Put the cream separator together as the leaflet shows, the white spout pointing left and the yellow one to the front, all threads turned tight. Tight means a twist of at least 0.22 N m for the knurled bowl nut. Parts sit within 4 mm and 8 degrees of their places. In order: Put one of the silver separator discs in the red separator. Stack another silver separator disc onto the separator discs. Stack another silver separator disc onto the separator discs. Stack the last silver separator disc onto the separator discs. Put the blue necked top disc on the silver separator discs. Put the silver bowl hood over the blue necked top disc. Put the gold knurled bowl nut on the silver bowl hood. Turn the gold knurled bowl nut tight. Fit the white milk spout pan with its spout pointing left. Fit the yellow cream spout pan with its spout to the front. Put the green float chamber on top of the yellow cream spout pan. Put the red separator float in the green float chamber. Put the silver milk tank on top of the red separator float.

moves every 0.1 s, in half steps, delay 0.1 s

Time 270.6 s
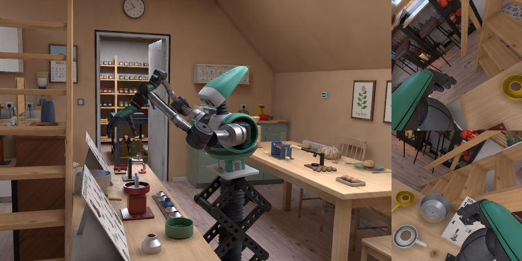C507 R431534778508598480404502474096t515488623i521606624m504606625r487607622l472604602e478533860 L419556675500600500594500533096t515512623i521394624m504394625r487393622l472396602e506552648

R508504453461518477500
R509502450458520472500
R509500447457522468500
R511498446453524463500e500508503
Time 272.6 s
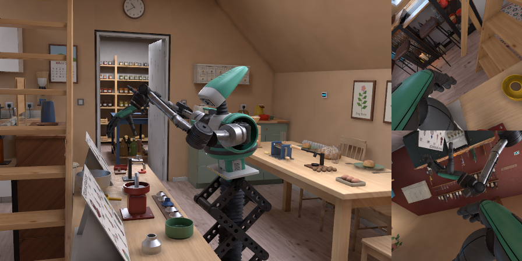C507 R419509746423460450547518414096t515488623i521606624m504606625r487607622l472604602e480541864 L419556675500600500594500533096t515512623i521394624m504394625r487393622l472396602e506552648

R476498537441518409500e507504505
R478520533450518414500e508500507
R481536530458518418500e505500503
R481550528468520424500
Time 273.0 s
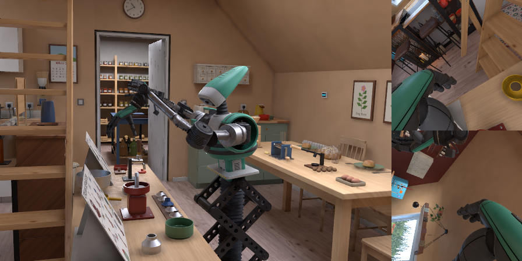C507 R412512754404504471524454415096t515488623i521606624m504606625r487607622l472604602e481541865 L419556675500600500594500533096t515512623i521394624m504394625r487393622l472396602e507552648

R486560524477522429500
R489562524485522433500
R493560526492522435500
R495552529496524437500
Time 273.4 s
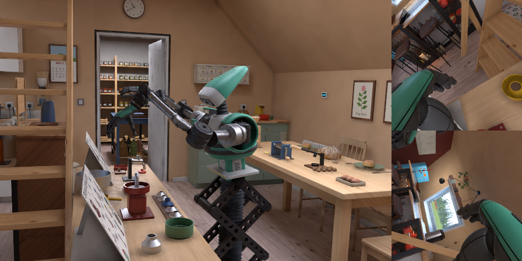C507 R410527760415549482481439423096t515488623i521606624m504606625r487607622l472604602e482541865 L419556675500600500594500533096t515512623i521394624m504394625r487393622l472396602e507552648

R500540536497524438500e489490489
R507528541496526440500e489490489
R513518543495530442500e489488489
R522502544495530448500
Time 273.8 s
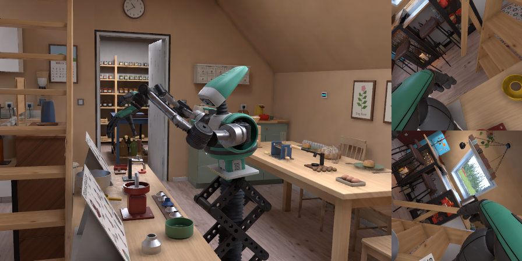C507 R411537769443582494442455432096t515488623i521606624m504606625r487607622l472604602e480539864 L419556675500600500594500533096t515512623i521394624m504394625r487393622l472396602e507552648

R528496542496528452500
R530490538496526460500
R533488535497524464500
R533486532495522468500
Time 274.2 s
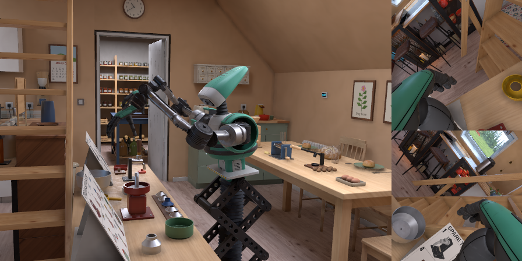C507 R418536778472596500418476448096t515488623i521606624m504606625r487607622l472604602e479535862 L419556675500600500594500533096t515512623i521394624m504394625r487393622l472396602e506552648

R532486528496520472500
R529488523499516476500
R526488520500512480500e494494492
R524490517499510483500
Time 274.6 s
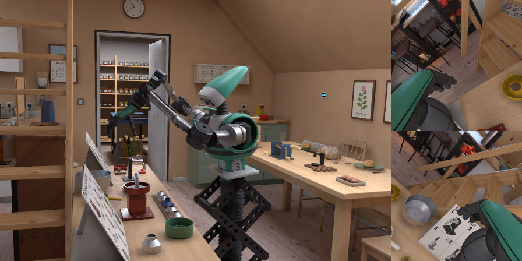C507 R426534784491600500408492460096t515488623i521606624m504606625r487607622l472604602e479533861 L419556675500600500594500533096t515512623i521394624m504394625r487393622l472396602e506552648

R518492514500510487500
R513494510501506492500
R508496504501502494500
R504498502
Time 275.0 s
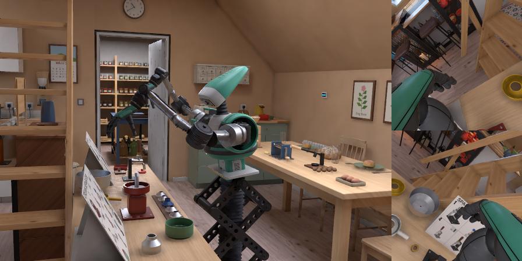C507 R429532787500600500406500466096t515488623i521606624m504606625r487607622l472604602e478532860 L419556675500600500594500533096t515512623i521394624m504394625r487393622l472396602e506552648

hold
R500498500
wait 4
Ri501500500r500495501
Rm501500500r500472499l501485506
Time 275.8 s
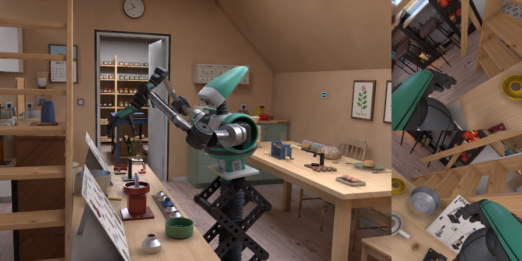C507 R430532787500600500406500466096t515488623i521606624m504606625r487607622l472604602e478532860 L419556675500600500594500533096t515512623i521394624m504394625r487393622l472396602e506552648

Ri502500500m502500500r501440477l505454502
Rr502443452l507437477
Rr505469448l506455454
Rr502494469l504484459
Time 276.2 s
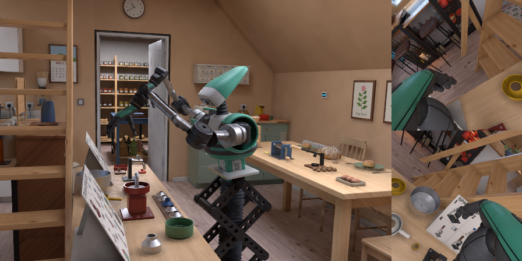C507 R430532787500600500406500466096t515488623i523605624m506606625r490542586l477544592e478532860 L419556675500600500594500533096t515512623i521394624m504394625r487393622l472396602e506552648

Rr500500490l501500481
Rr500500498l500501494
Rr500500499l501500498 B500501500
Rl500500498 B500504500
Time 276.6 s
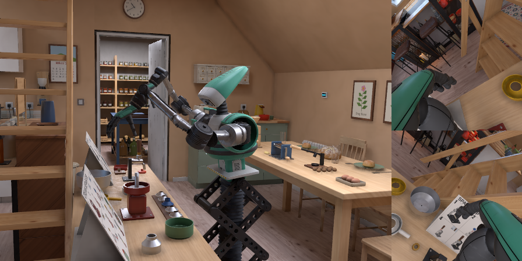C507 R430532787500600500406500466096t515488623i523606624m506606625r490540567l478539561e478532860 L419556675500600500594500533096t515512623i521394624m504394625r487393622l472396602e506552648

B500509499
Rl500500499 B501515499
B501521499
B501526499
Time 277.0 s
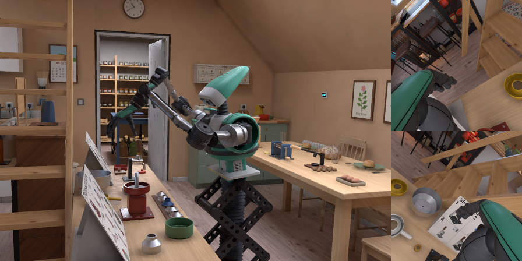C507 R431532783500600500406500466096t515488623i523606624m506606625r490540566l478539560e480532857 L420556671500600500594500533096t515512623i521394624m504394625r487393622l472396602e507552645

B502531498
B502536498
B502541497
B502545497
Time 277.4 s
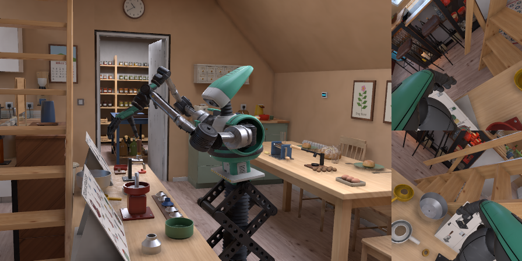C507 R435532770501600500406501467096t515488623i523606624m506606625r490540566l479539560e484532845 L423556658500600500595500532096t515512623i521394624m504394625r487393622l472396602e510552633

B503550497
B503553497
B503557497
B503560497
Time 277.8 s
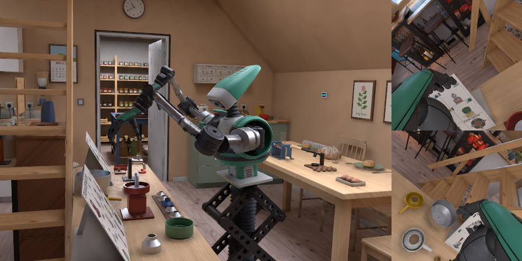C507 R442532750500600500405500467096t515488623i523606624m506606625r490540566l479539560e491532825 L429556638500600500595500531096t515512623i521394624m504394625r487393622l472396602e515552613

L502498499 B503563496
B503565496
B503567496
B503568496
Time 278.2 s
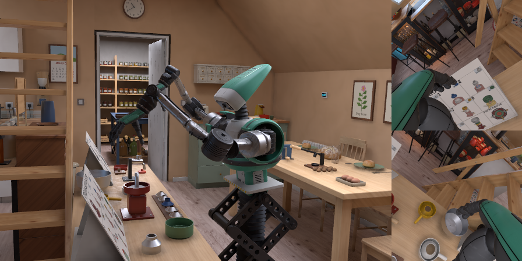C507 R450532724500600500405500468096t515488623i523606624m506606625r490540566l479539560e499532800 L436556613500600500595500530096t515512623i521394624m504394625r487393622l472396602e522552587

B504569496
B504570496
B504570496
B503570496
